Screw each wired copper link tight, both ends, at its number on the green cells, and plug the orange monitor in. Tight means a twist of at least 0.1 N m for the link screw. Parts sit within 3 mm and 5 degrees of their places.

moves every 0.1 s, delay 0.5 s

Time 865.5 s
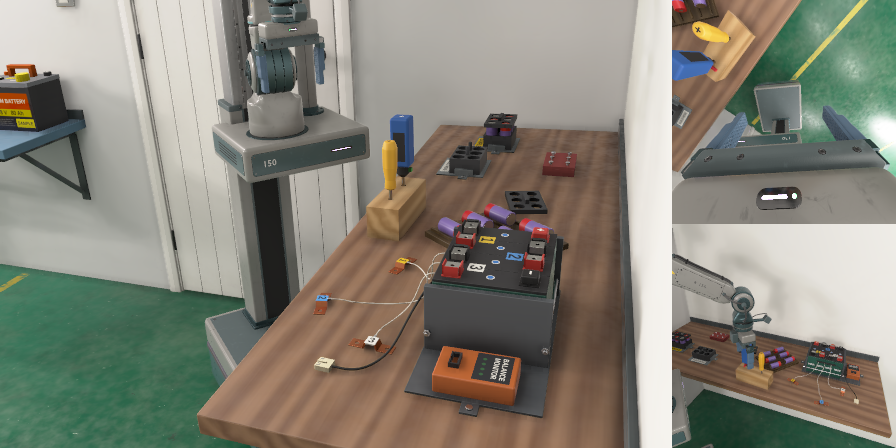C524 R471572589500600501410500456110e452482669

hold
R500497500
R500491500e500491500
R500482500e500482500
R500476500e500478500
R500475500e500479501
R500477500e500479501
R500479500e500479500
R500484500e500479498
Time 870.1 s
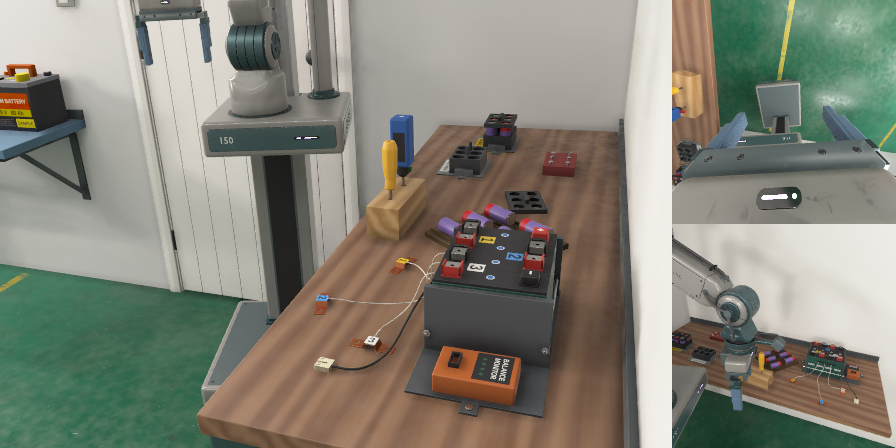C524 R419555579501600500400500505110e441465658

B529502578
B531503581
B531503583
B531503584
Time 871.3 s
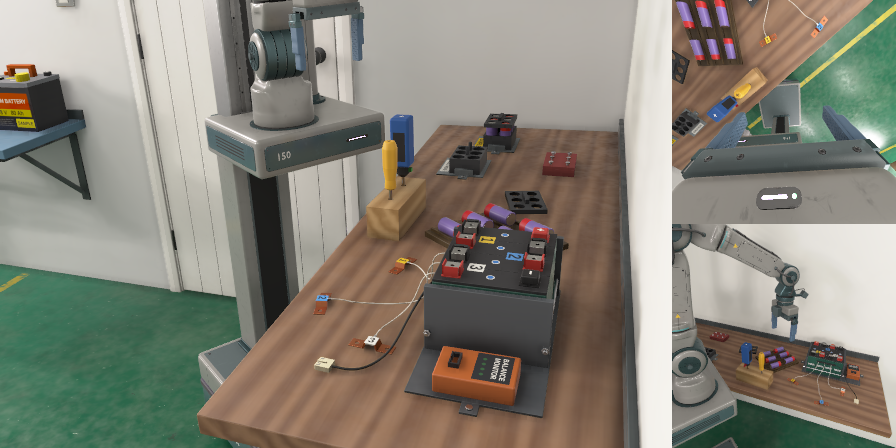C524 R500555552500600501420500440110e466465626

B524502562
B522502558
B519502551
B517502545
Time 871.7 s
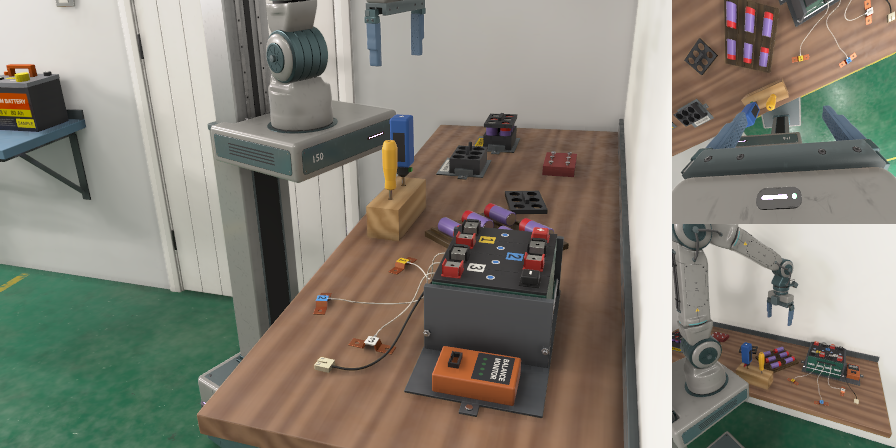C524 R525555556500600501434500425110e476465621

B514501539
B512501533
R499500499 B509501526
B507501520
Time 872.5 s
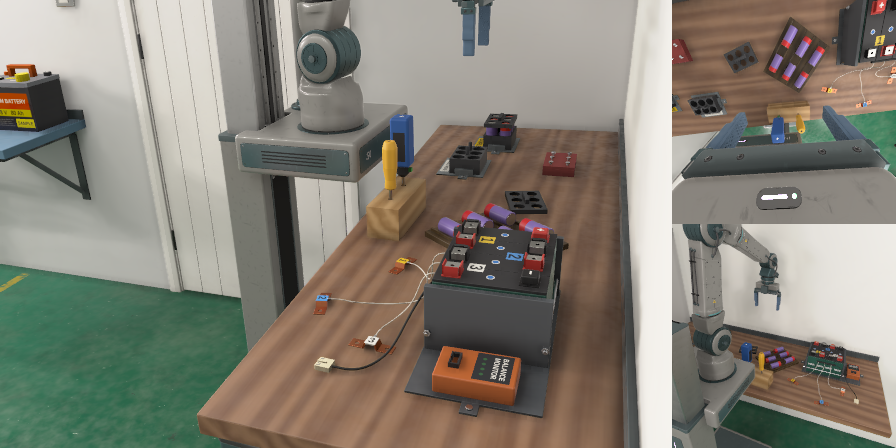C524 R562555570500600501461500408110e494465617

R496506496500500500460
R492511493500501500460
R488516490500502500460
R485521486500506500500
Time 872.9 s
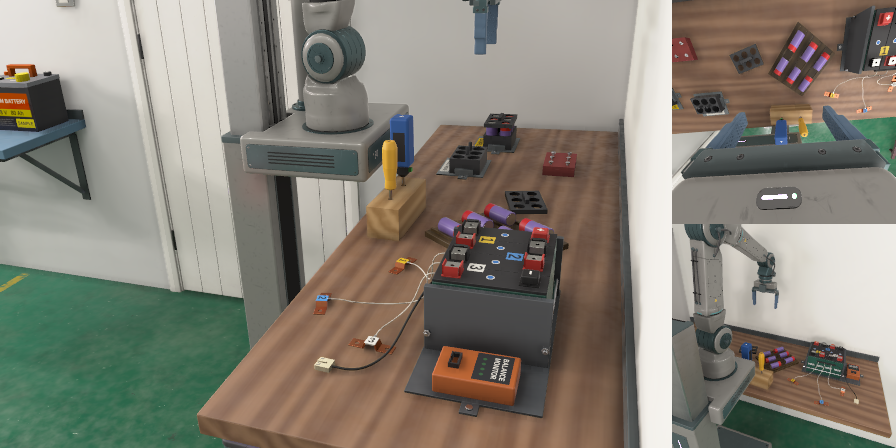C524 R565555572500600501464500407110e496465617

R483525484500512500500
R483525484500516500500
R484523485500517500500
R485521486500518500500
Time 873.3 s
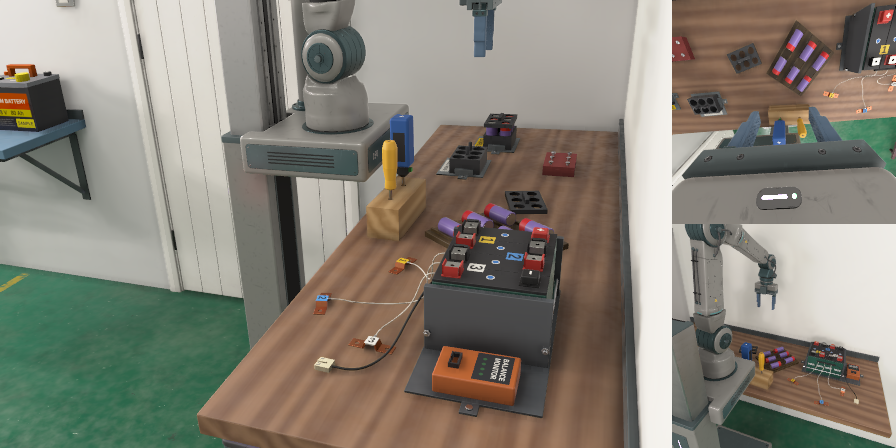C524 R563558570500600501463500407058e496465617

R485521486500518500500
R484521486499518500500
R484522486499518500500
R485521486500518500500
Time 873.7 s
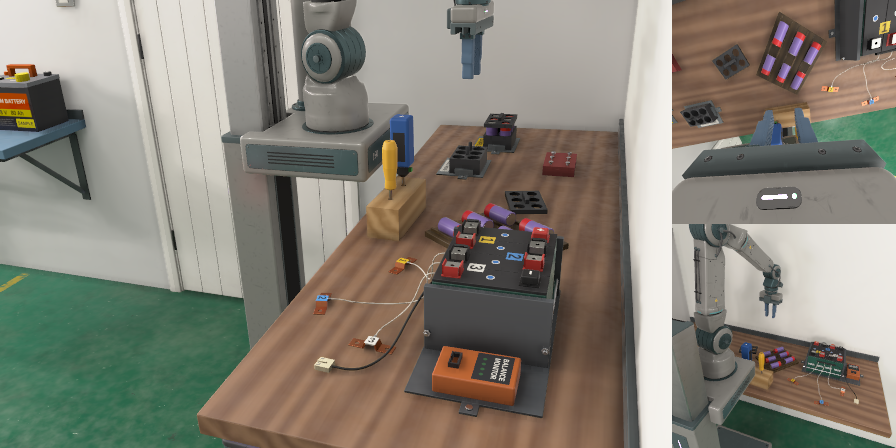C524 R557568564500600501449501414030e499466614

R485521486500518500500
R485521486500518500500
R485521486500518500500
R485522486500518500500
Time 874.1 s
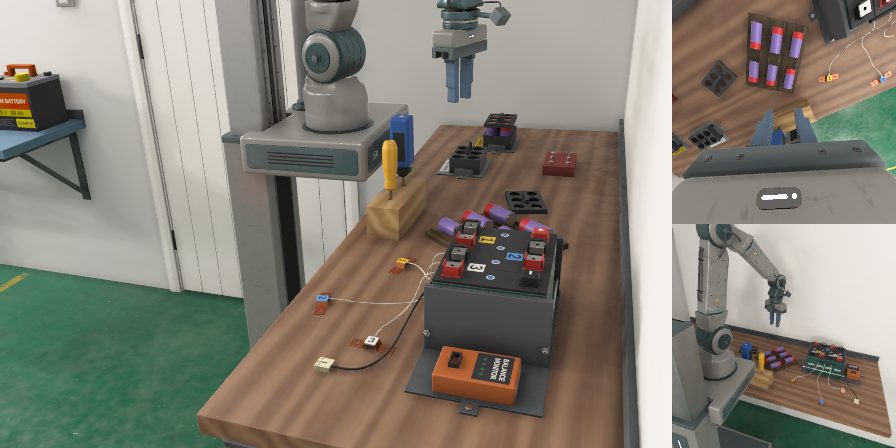C524 R550577558500600501428500430030e502466611

R485522486500518500500
R485521486499518500500
R485521486499518500500
R485521486500518500500
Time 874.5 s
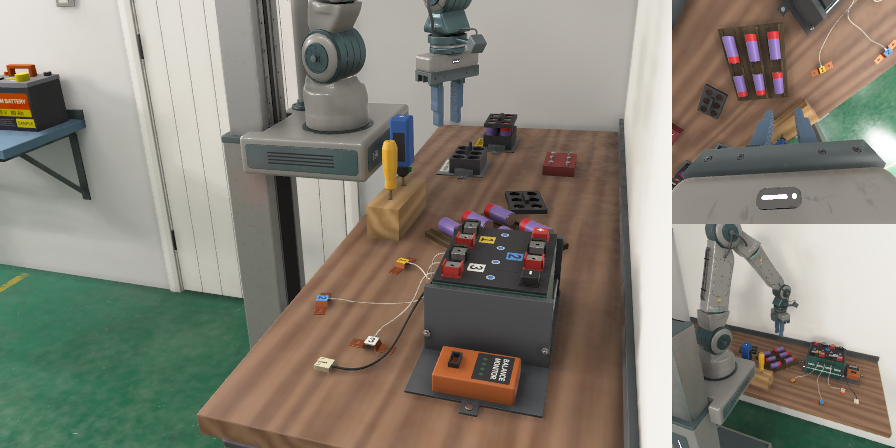C524 R544586552500600501412500452030e507468605

R485521486500518500500
R485522486500518500500
R486522487500518500500
R486523487499518500500
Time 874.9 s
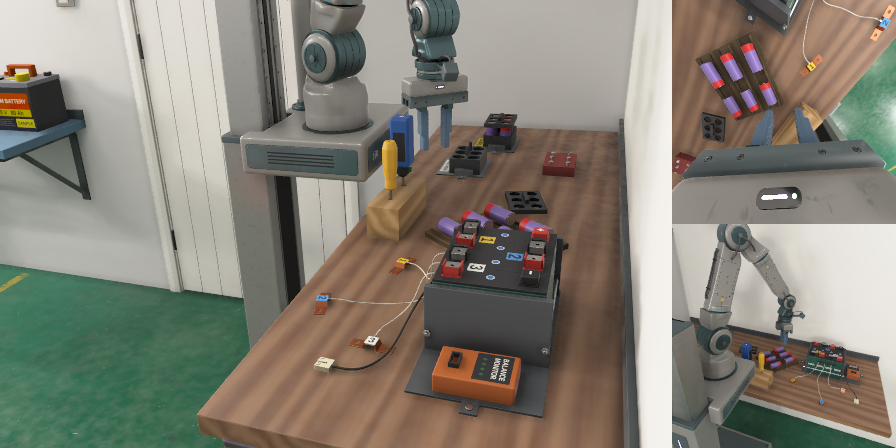C524 R537596546500600501402500478030e512470598

R486523487499518500500
R487523488500518500500
R488524489500518500500
R488525490500518500500
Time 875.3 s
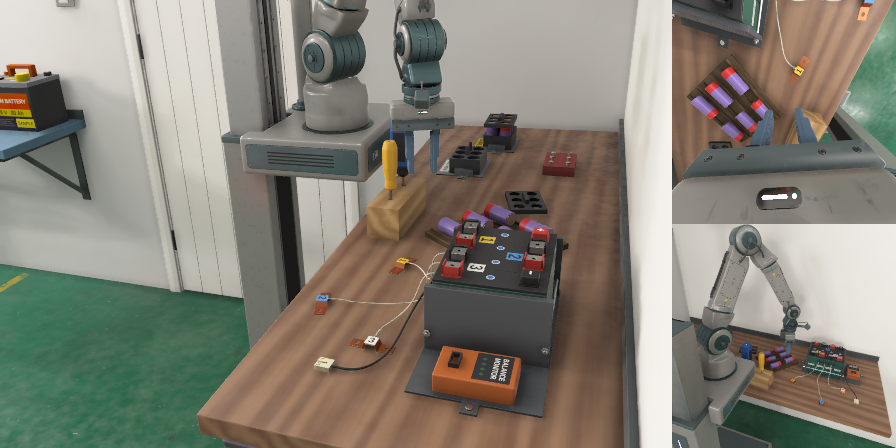C524 R530605540500600501400500505030e517474588

R489526490500518500500
R490529490500517500500
R491532492500515500500
R494531495499509500500
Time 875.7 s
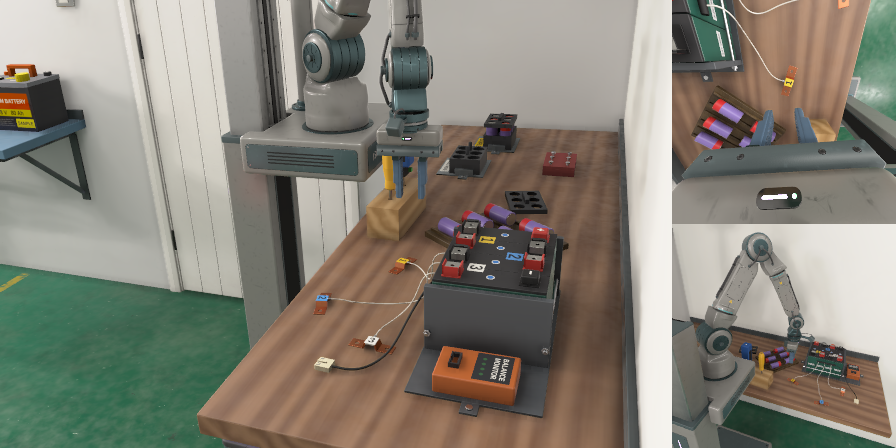C524 R525615534500600500405500532030e521480578

R498527498499504500500
R500519500
R500511500
R500505500
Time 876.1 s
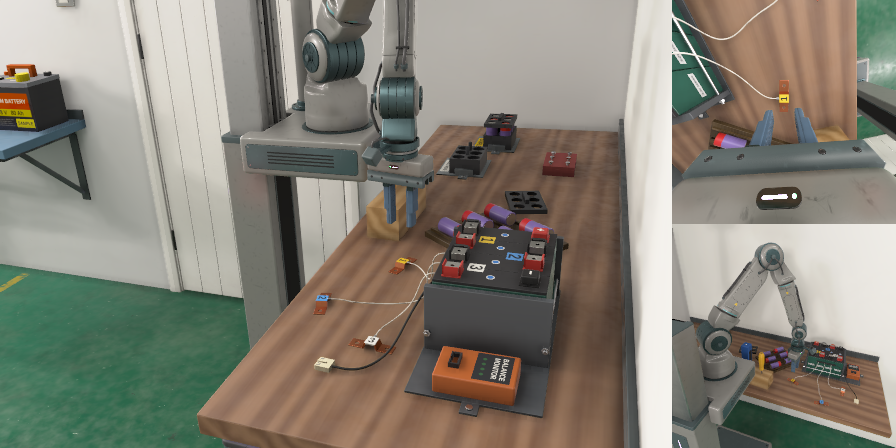C524 R519629529500600501419499558030e522491563

R500501500
hold
hold
hold
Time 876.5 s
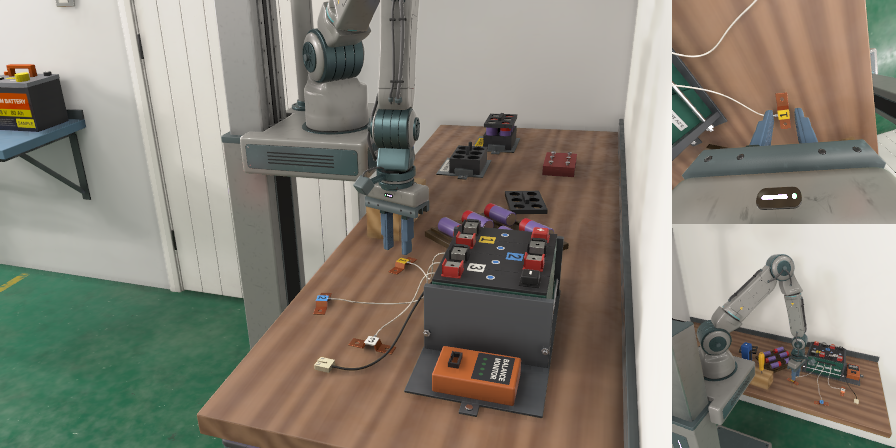C524 R518639528500600500423500564030e522496557

R500503499500499500500
R501507499500498500500
R501510499500498500500
R501511500500498500500
R500509500
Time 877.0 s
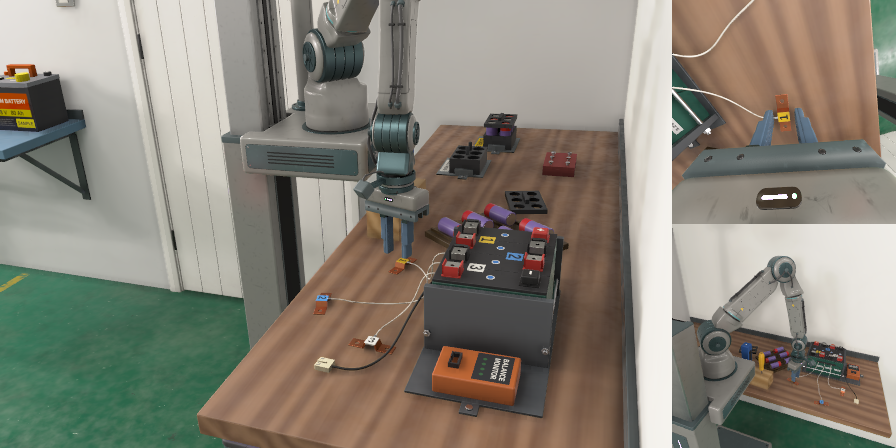C524 R518640528500600500423500563030e521497555

R500507500
R500505500
R500504500
hold
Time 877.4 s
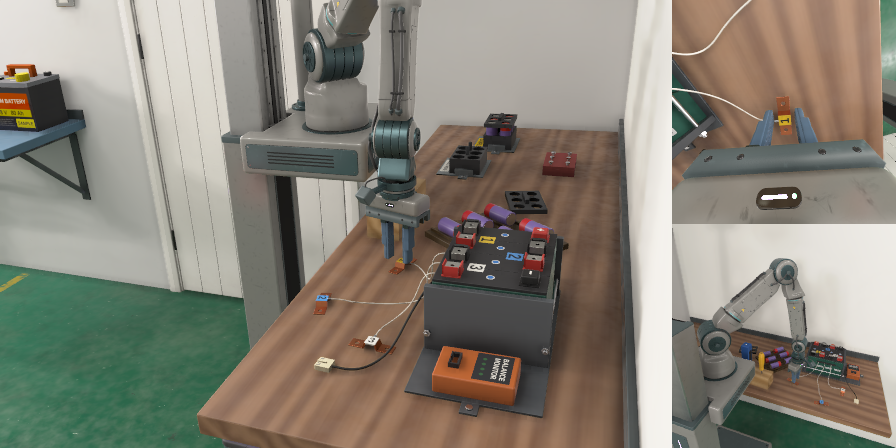C524 R519643528500600500421500561030e521499553

hold
R500500500
hold
R500500500500500500470
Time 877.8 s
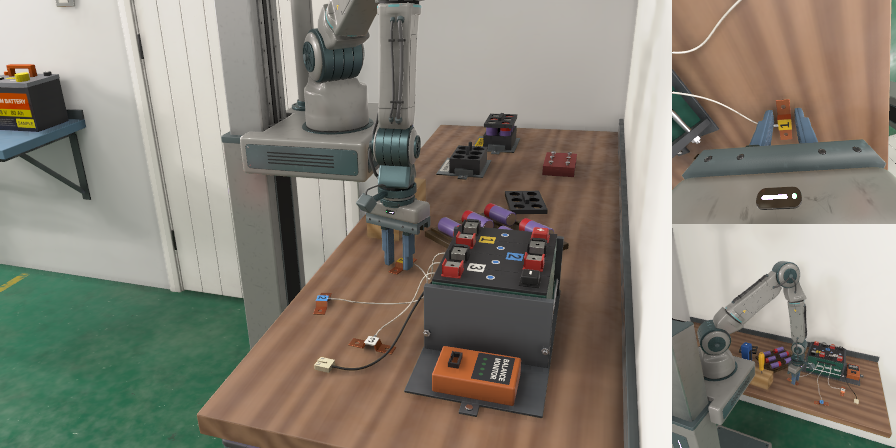C524 R519646528500600500421500561030e520502551

hold
hold
hold
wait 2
R500496500
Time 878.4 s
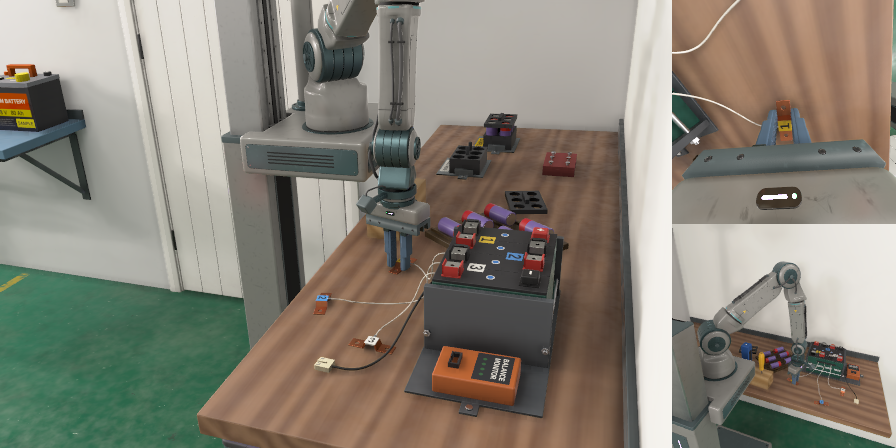C524 R519647528500600500421500561019e520502550

R500492500
R500486500
R500482501
R500474500500499500500
R501466499500497500500
R504458495500495500500
R507454490501494500500
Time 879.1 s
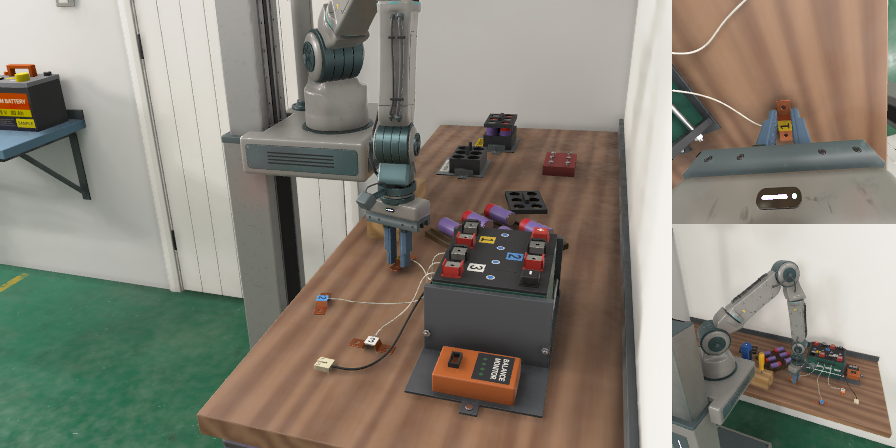C524 R519644528500600500421500561019e520501552

R511454482501493501500
R516458475500493501500
R521467467500493500500
R524475461500493500500
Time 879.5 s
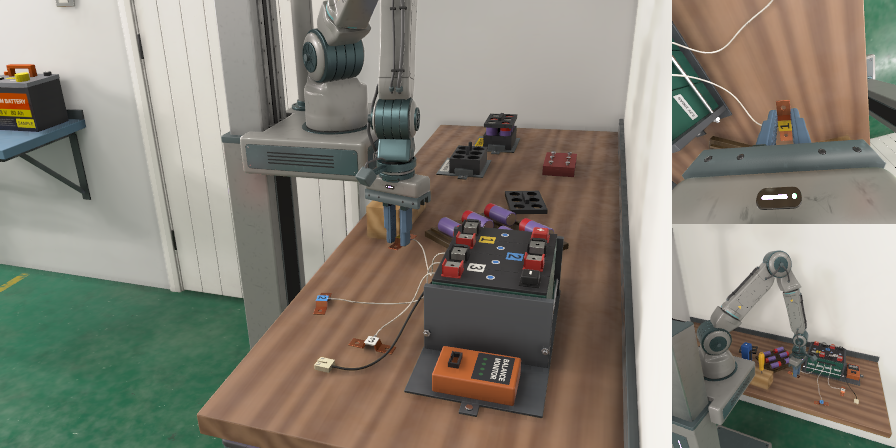C524 R519632527500600500419500558019e522493560

R526483458500493500500
R527488458500494500500
R525492462499495500500
R521495467499496500500
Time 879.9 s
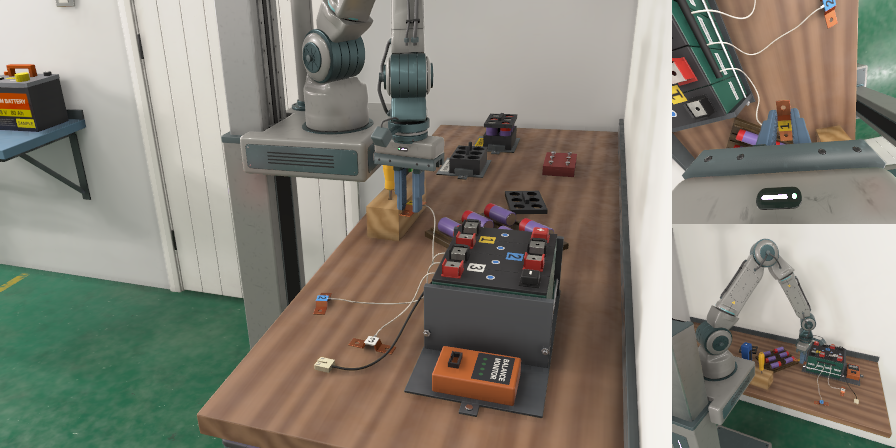C524 R526611517500600500413500549019e525485573

R516500475
R511504482500499499500
R506507491
R502507497
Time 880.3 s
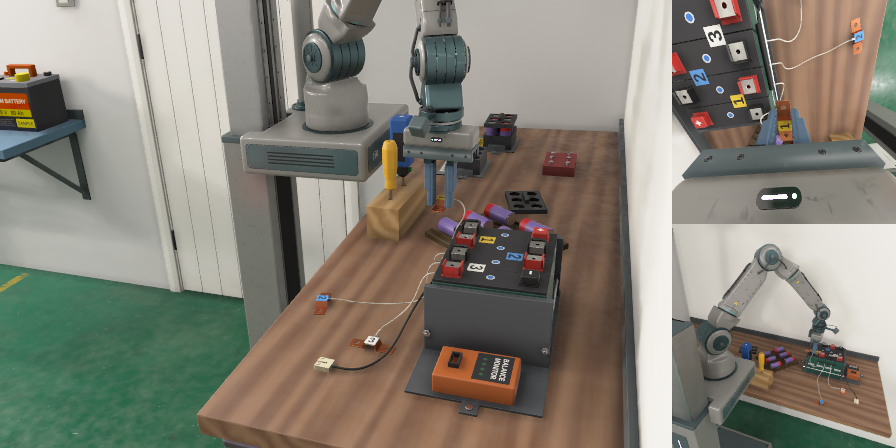C524 R536606501500600501409499541019e528489569

R500505500
hold
hold
R500499500
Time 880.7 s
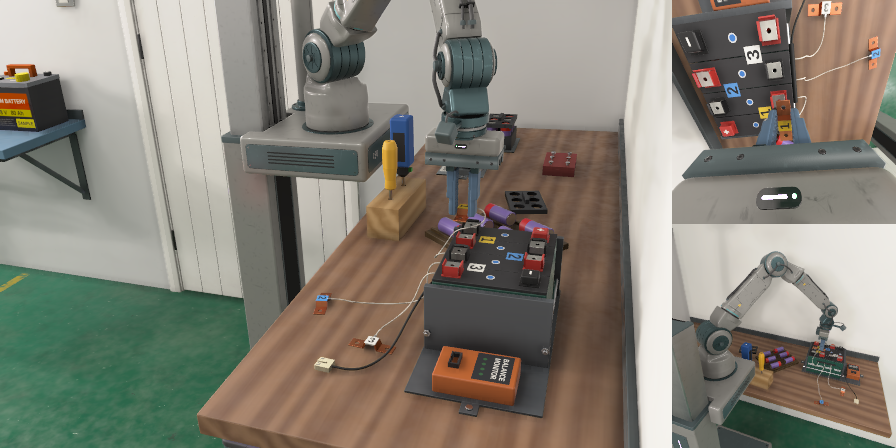C524 R542606491500600501408500538019e532496563

hold
hold
hold
R502503501500499500500
R503507501500498500500
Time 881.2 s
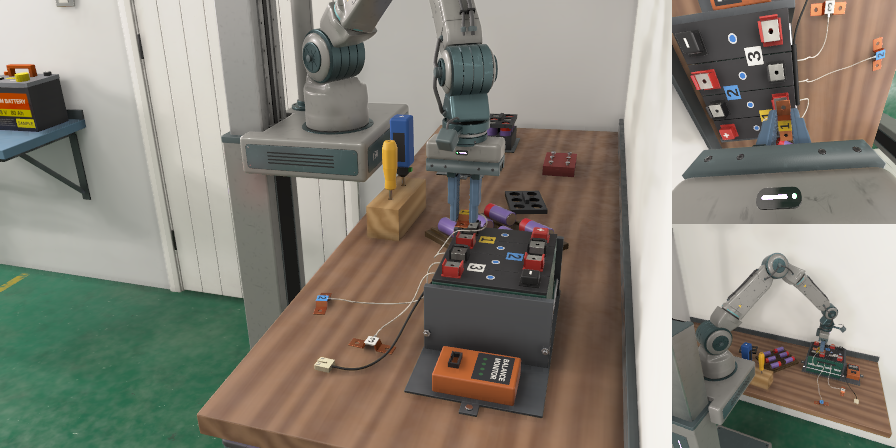C524 R542608491500600500408500538019e532497562

R503509501500498500500
R503509501501498500500
R502508501
R501506500
R500504500
hold
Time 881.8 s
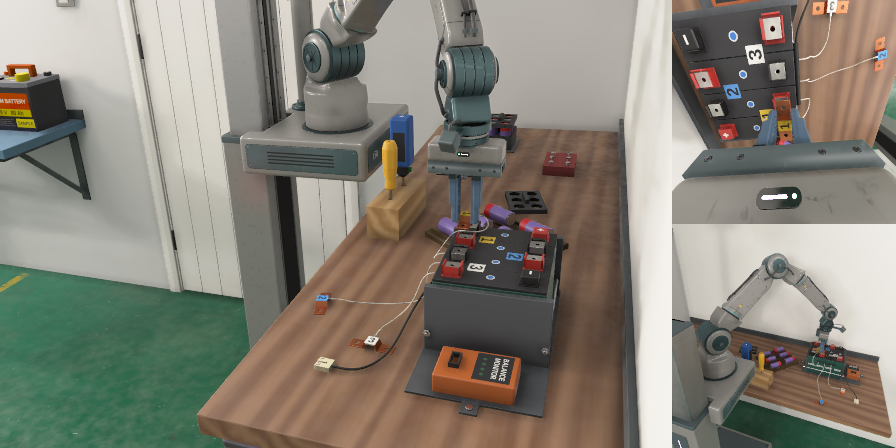C524 R543609491500600500407500537019e532498561

R500502500
R500501500
hold
hold
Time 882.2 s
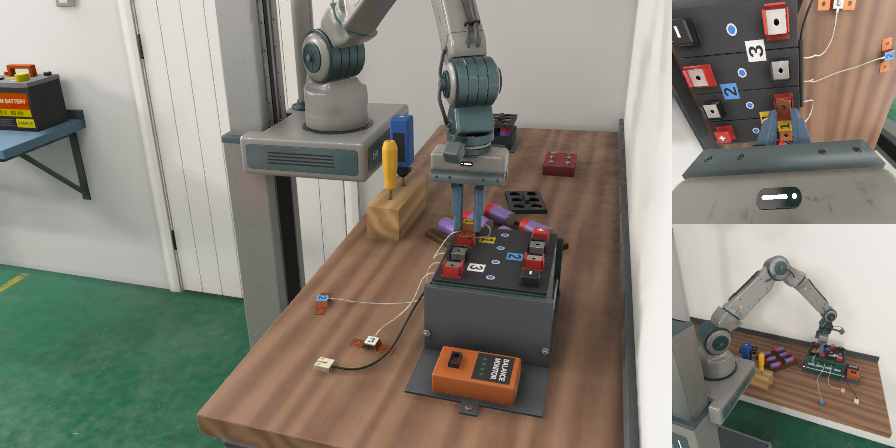C524 R544613491500600501406500535019e533500560

R500500500500500500511
hold
hold
hold
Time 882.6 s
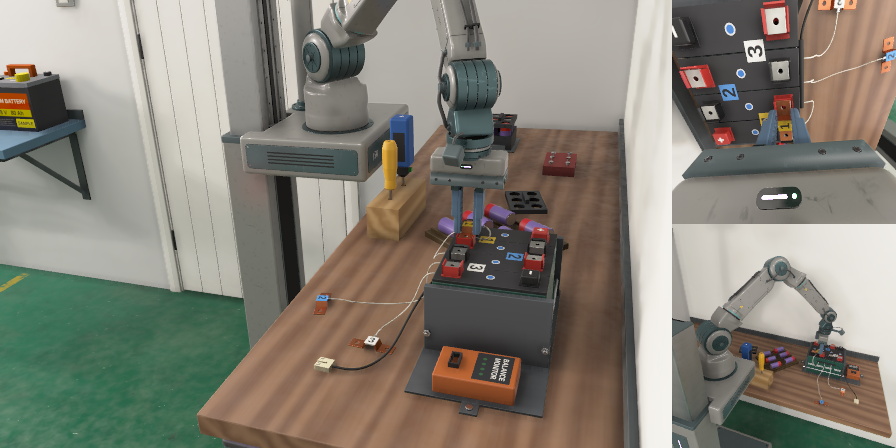C524 R544613491500600501406500535019e533500560

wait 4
R500499501
R500496501
R500493500
R500487500
R499482499500499500500
R495483496500496500500
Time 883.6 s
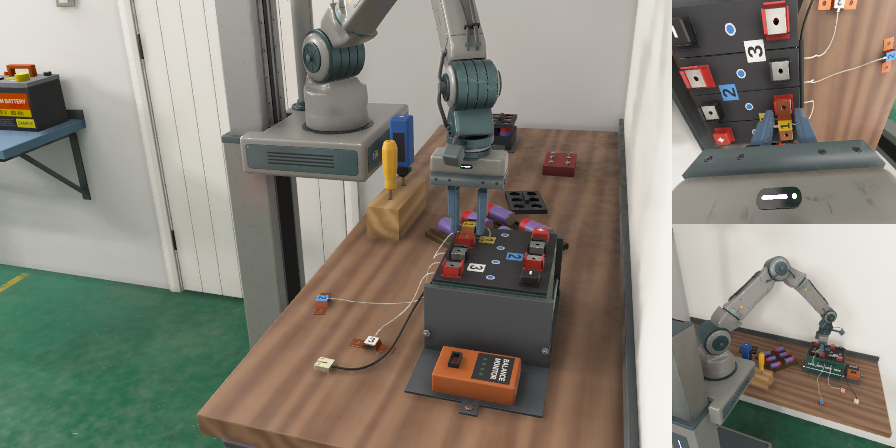C524 R544614491500600501406500535030e533500559

R490488493500492500500
R484494488500487500500
R481498486500483500500
R479502485500482501500
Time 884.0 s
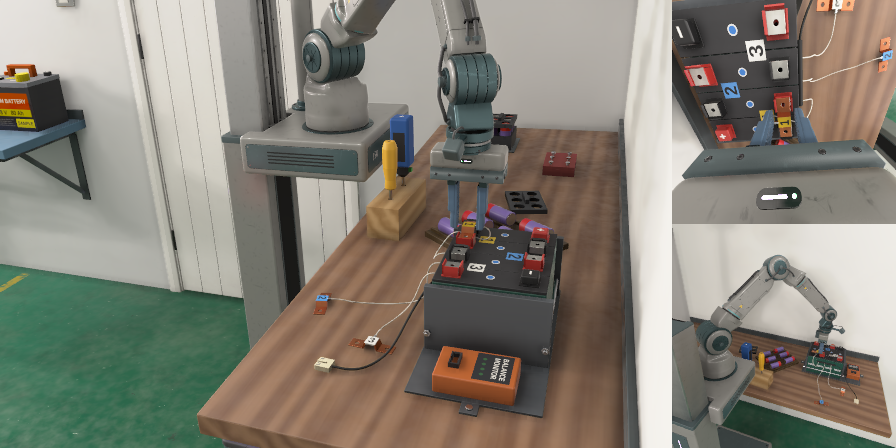C524 R544609491500600501406500535030e532498561

R479504485500482501500
R480505485500481500500
R480506485500481500500
R480507485500482500500
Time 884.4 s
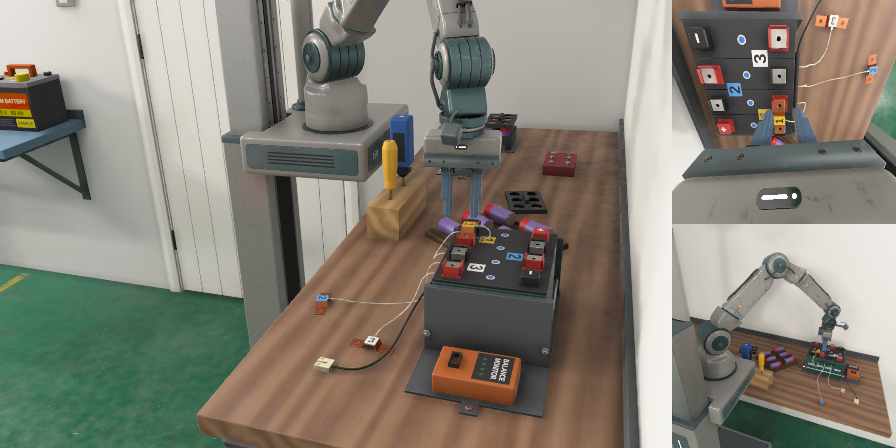C524 R540605489500600501403500524030e529497560

R480507485500482500500
R480507485499481500500
R481508486499481500500
R482510487500482500500
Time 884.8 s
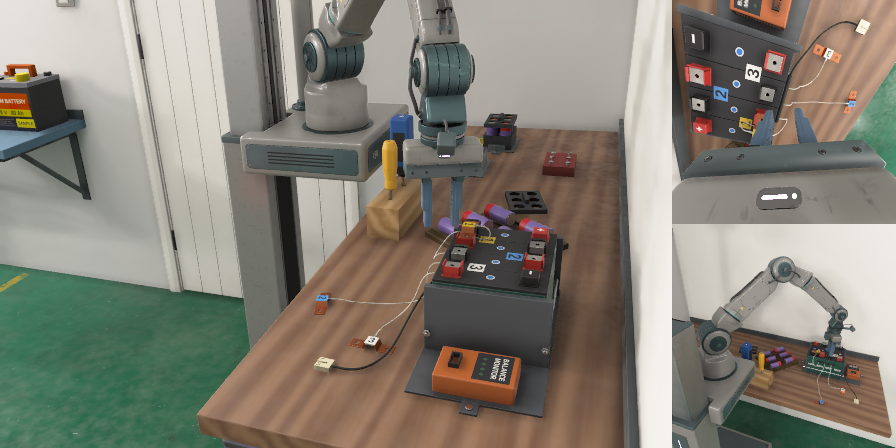C524 R530607481500600501400500493030e521500553

R482512487500482500500
R482513487500482500500
R483514487500481500500
R485517489500481500500
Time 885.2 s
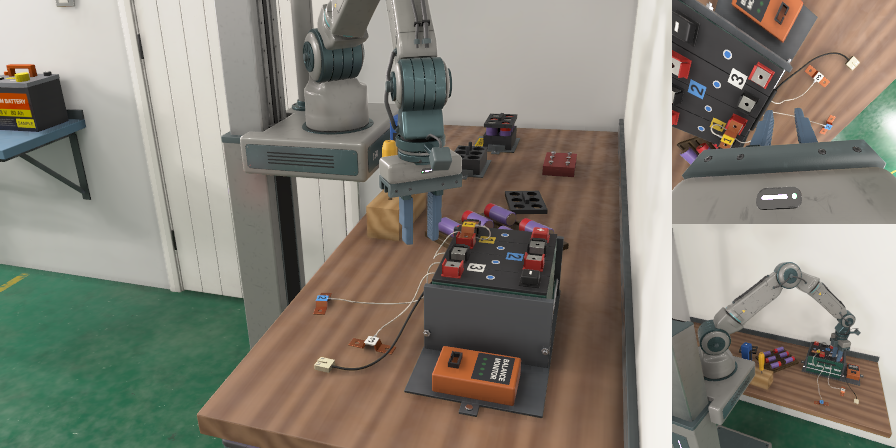C524 R522609475499600501405500468030e516503549

R487519490500482500500
R489520491499482500500
R491522493499482500500
R493525495500482500500
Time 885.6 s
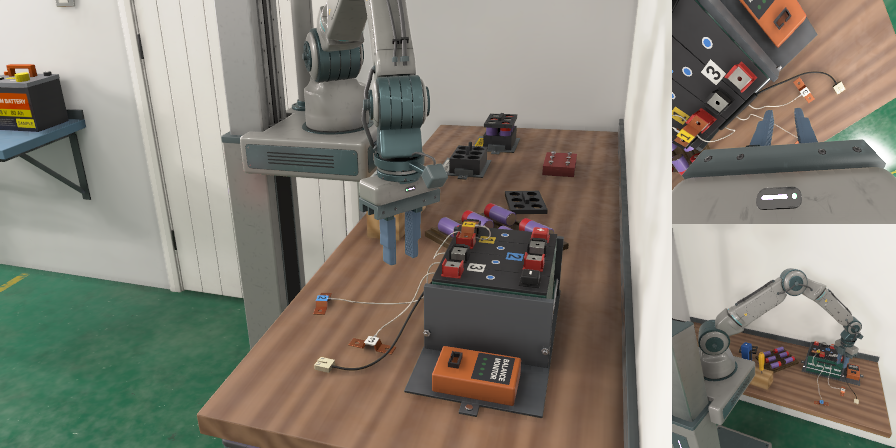C524 R514614470500600500417500444030e510507543

R495527497500483500500
R497528498500488501500
R500526499500493500500
R501520500
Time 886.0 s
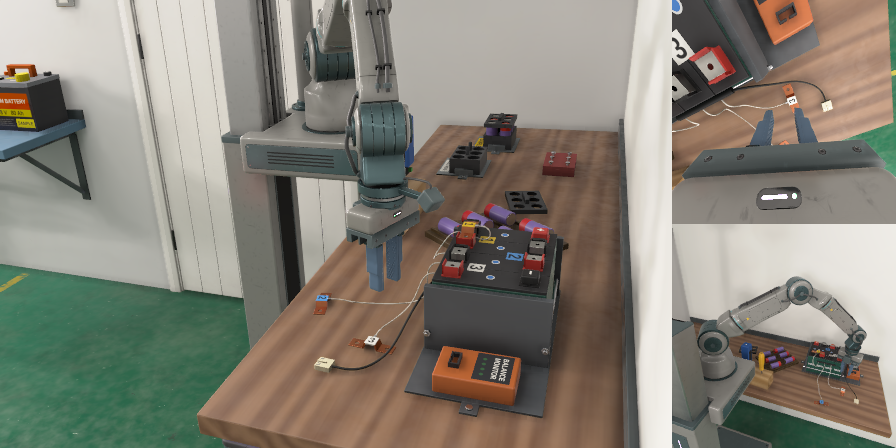C524 R508624465500600500439500421030e503516537

R499513500
hold
R500501500
hold
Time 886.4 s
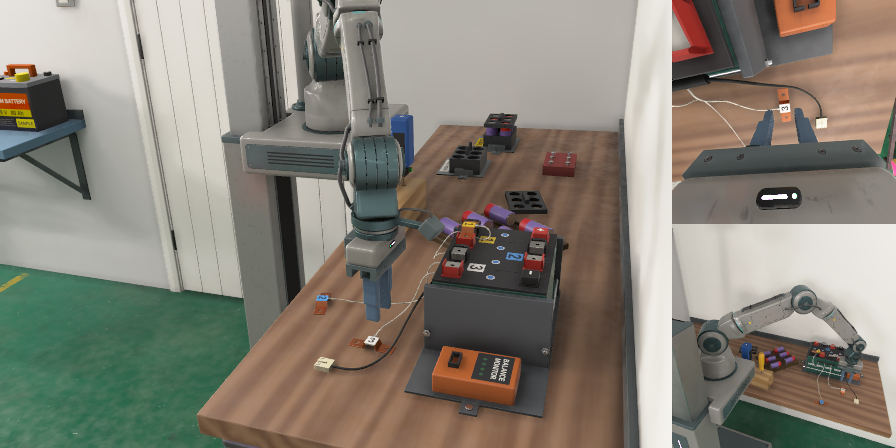C524 R506635463499600500457500410030e501524533

hold
hold
R500503500
R501506500
